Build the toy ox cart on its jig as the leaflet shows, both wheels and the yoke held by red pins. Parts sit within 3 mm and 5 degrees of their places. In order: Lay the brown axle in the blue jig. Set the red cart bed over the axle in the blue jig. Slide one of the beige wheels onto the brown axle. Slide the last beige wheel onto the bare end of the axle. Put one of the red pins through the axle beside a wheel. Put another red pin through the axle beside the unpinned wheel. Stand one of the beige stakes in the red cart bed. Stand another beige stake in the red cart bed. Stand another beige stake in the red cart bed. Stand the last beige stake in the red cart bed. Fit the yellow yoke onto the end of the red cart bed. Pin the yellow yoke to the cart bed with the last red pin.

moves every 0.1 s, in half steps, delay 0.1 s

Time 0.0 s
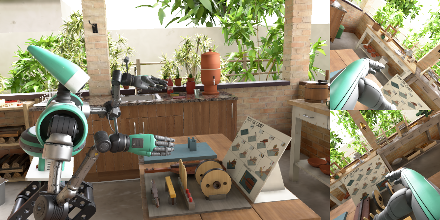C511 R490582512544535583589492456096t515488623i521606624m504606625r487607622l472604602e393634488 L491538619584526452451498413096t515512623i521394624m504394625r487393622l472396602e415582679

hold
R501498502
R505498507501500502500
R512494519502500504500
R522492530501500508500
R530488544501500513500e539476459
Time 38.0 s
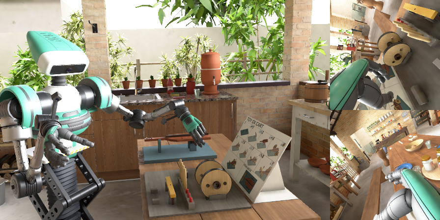C511 R438564443589535471472492404096t515488623i521606624m504606625r487607622l472604602e361620510 L539606577555583507487500599027t515474624i524432626m506432625r490460566l479460559e459594655

L515496384
L516500391499502498500
L514506402
L512516427
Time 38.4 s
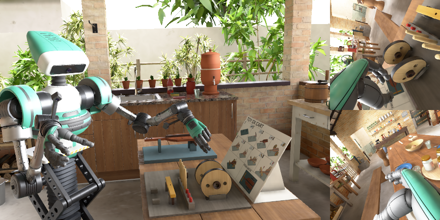C511 R438564443589535471472492404096t515488623i521606624m504606625r487607622l472604602e361620510 L542606555556582507487501599027t515474624i524432626m506432625r490460566l479460559e465595637

L508522453
L504518479
L501508493
hold
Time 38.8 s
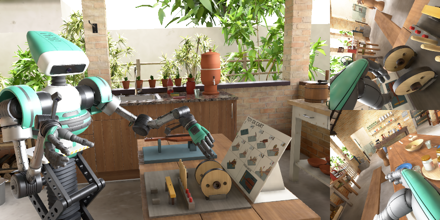C511 R438564443589535471472492404096t515488623i521606624m504606625r487607622l472604602e361620510 L544608549556582507487501599027t515474624i524432626m506432625r490460566l479460559e466595631

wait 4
L501500502
hold
L501500502
hold
hold
L496518502499498498500
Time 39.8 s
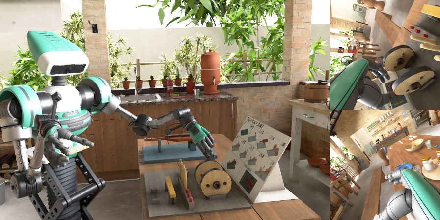C511 R438564443589535471472492404096t515488623i521606624m504606625r487607622l472604602e361620510 L544609549556582507487501599027t515474624i524432626m506432625r490460566l479460559e466595631

L494536501
L494548501
L498540501
L500528500
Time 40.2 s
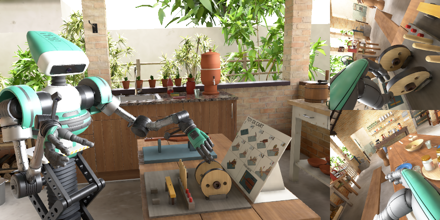C511 R438564443589535471472492404096t515488623i521606624m504606625r487607622l472604602e361620510 L543616549557582507486501599027t515474624i524432626m506432625r490460566l479460559e463598633

L500514500
hold
hold
Lt500497500i500504500m500503500
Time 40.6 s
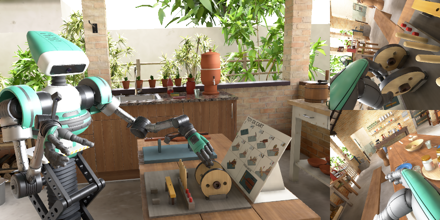C511 R438564443589535471472492404096t515488623i521606624m504606625r487607622l472604602e361620510 L543619549557582507486501599027t515474624i524432626m506432625r490460566l479460559e463598633

Lt500495500i500506500m500505500
Li500506500
Lt500496500i500507500m500505500
Lt500496500i500506500m500505500
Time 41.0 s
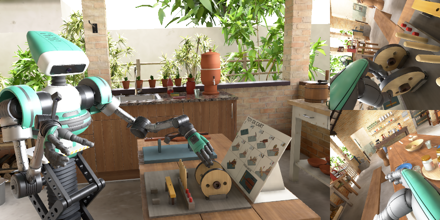C511 R438564443589535471472492404096t515488623i521606624m504606625r487607622l472604602e361620510 L543619549557582507486501599017t515470624i524439626m506437625r490460566l479460559e463598633

Lt500496500i500507499m500505500
Lt500498500i500503499m500505500
Lt500501500i499501499m500505500
Lm500505500
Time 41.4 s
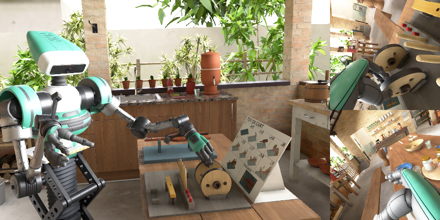C511 R438564443589535471472492404096t515488623i521606624m504606625r487607622l472604602e361620510 L543618549557582507486501599012t515469625i524442626m507442626r490460566l479460559e463598633

Lt500491498i499505499m500502499r500500499
Lt501482495i499508498m499504497r500500497l500500498
Lt502476492i498511497m499507496
Li498511496m499508495r500500497l501500497
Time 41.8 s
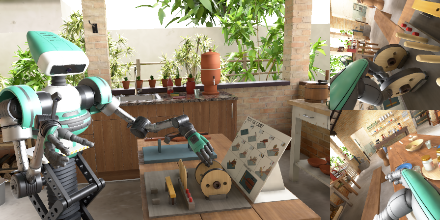C511 R438564443589535471472492404096t515488623i521606624m504606625r487607622l472604602e361620510 L543618549557582507486501599009t515467624i524443626m506443625r490460564l478460558e463598633

Li497512495m500510495r500500497
Ll501499498
Lm499509496r500500497l500500498
hold
Lr500499497l500500498
L500490500
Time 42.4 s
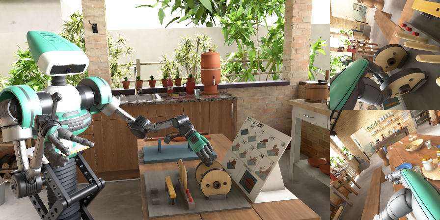C511 R438564443589535471472492404096t515488623i521606624m504606625r487607622l472604602e361620510 L543619549557582507486501599009t515467624i523443626m506443625r490460560l479460554e463598633

L500474500
L500456500m500509496r500499498l500499498
L498450501
L498446510
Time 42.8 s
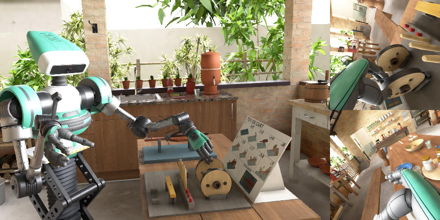C511 R438564443589535471472492404096t515488623i521606624m504606625r487607622l472604602e361620510 L543613549557582507486501599009t515467624i523443626m506443625r490459557l478459552e464597632

L497442523r500499499l500499499
L496444547
L491452574
L488462599
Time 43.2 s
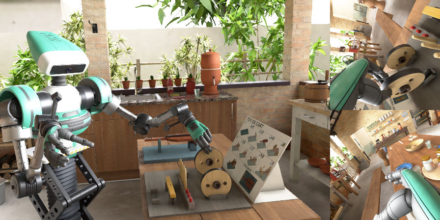C511 R438564443589535471472492404096t515488623i521606624m504606625r487607622l472604602e361620510 L542602556557582507486501599009t515467624i523443626m506443625r490458556l478458551e465594639

L485472611501500502500e476490585
L485478616
L483482616
L483482616501500502500
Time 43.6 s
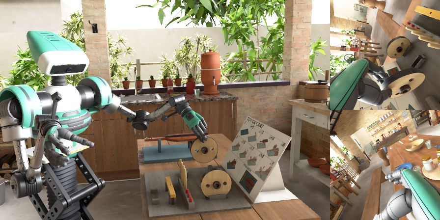C511 R438564443589535471472492404096t515488623i521606624m504606625r487607622l472604602e361619510 L539597577557582507486501599009t515467624i523443626m506443625r490458556l478458551e459591657

L482484615502500504500e454484579
L483484616e450492565
L483486616e446502552
L483484616501498502500e446508541
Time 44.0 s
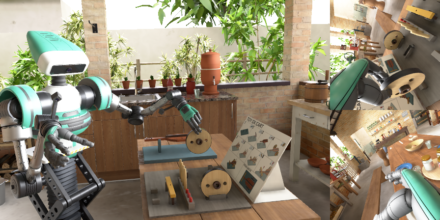C511 R438564443589535471472492404096t515488623i521606624m504606625r487607622l472604602e361620510 L535594600556582507487501599009t515467624i523443626m506443625r490458556l478458551e449589671

L483486616502498504500e450514526
L484486618502500504500
L484486618
L484486618
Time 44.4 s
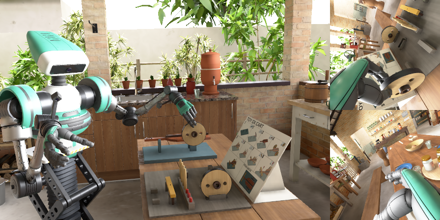C511 R438564443589535471472492404096t515488623i521606624m504606625r487607622l472604602e361619510 L532591623555583507487501599009t515467624i523443626m506443625r490458556l478458551e440593675

L485486617502498504500
L486486619
L488486618
L488486618502500504500
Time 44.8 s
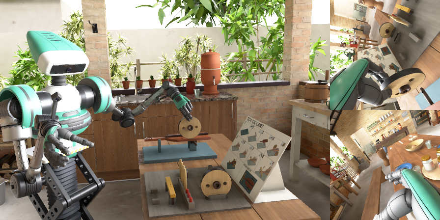C511 R438564443589535471472492404096t515488623i521606624m504606625r487607622l472604602e361619510 L529588646554584507487500599009t515467624i523443626m506443625r490458556l478458551e435593676

L488486618
L489486620
L491488620
L493490621t503480493i498513495r499499499
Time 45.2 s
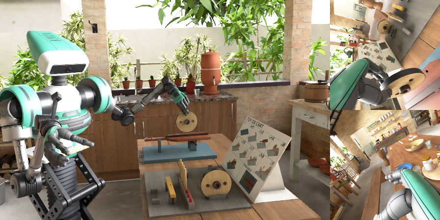C511 R438564443589535471472492404096t515488623i521606624m504606625r487607622l472604602e361619510 L526585669553584507487500599009t515467624i523443626m506443625r490458556l478458551e435590679

L495492620502500504500
L501498617
L505508613
L511524600503498501500
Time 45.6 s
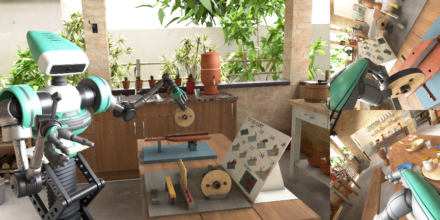C511 R438564443589535471472492404096t515488623i521606624m504606625r487607622l472604602e361619510 L526584692552585507488499599009t515467624i523443626m506443625r489457556l478458551e438582683

L514540579
L519562553
L519588529
L516602513501498502500
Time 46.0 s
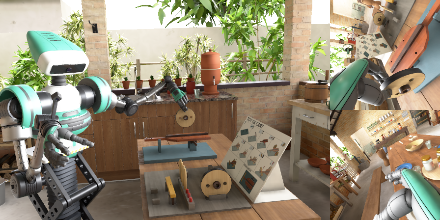C511 R438564443589535471472492404096t515488623i521606624m504606625r487607622l472604602e361619510 L529593706552585508487499599009t515467624i523443626m506443625r489457555l478458551e441578683

L512602503
L506586499
L504564498
L499538498
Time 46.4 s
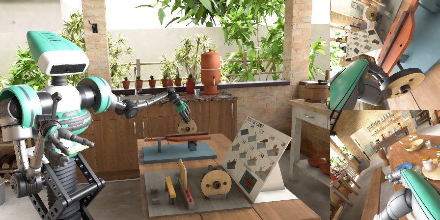C511 R438564443589535471472492404096t515488623i521606624m504606625r487607622l472604602e361619510 L531612707551585508487499599009t515467624i523443626m506443625r489457555l478458551e441583681

L500516500
hold
hold
hold
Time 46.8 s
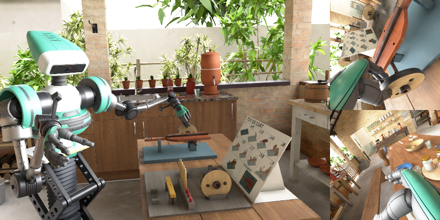C511 R438564443589535471472492404096t515488623i521606624m504606625r487607622l472604602e361619510 L531616707551585508487499599009t515467624i523443626m506443625r489457555l478458551e441583681

hold
hold
L497498499
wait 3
L499498494501502502500
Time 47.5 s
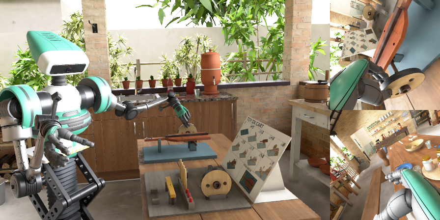C511 R438564443589535471472492404096t515488623i521606624m504606625r487607622l472604602e361619510 L531616707551585508487499599009t515467624i523443626m506443625r489457555l478458551e440583681

L499496487499502503500e495498504
L500496485
L500498485
L501498482
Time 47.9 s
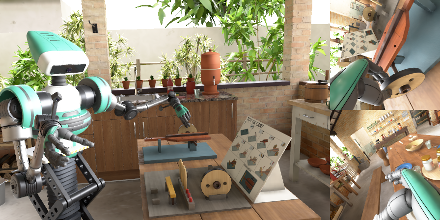C511 R438564443589535471472492404096t515488623i521606624m504606625r487607622l472604602e361619510 L531615704551586507488499599009t515467624i523443626m506443625r489457555l478458551e439584681

L503498477
L504498468
L505500461
L504500459
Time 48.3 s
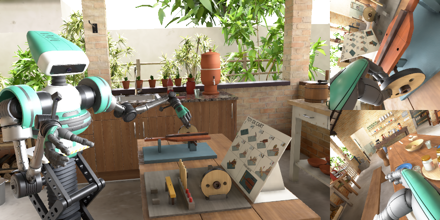C511 R438564443589535471472492404096t515488623i521606624m504606625r487607622l472604602e361619510 L532616698550586508487499599009t515467624i523443626m506443625r489457555l478458551e438587680

L505498461
L505498465
L503498472
L502498484
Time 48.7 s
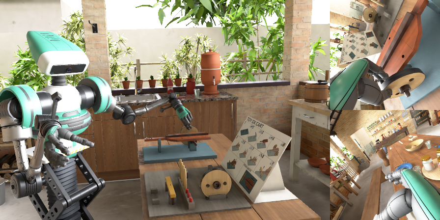C511 R438564443589535471472492404096t515488623i521606624m504606625r487607622l472604602e361619510 L533616691550586508487499599009t515467624i523443626m506443625r489457555l478458551e437590678

L499498494
hold
hold
hold
Lt501490497i499507497m500504498
